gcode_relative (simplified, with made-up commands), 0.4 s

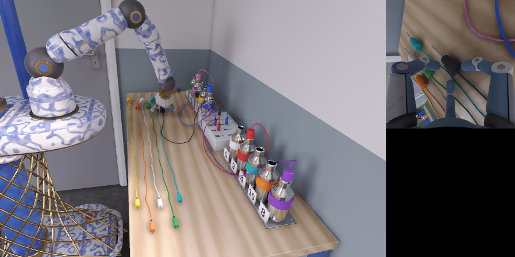R 495 303 27, 1 66 -75, -2 -75 -66, 44, tips 0 -30 133, 26 15 133, -26 15 133. Base. Camera 320 -914 559, 25 85 -47, 97 -25 6

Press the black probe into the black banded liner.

G91 G1 X0.1 Y10.9 Z-14.4 A0.0 B0.0 C0.0 S43.9
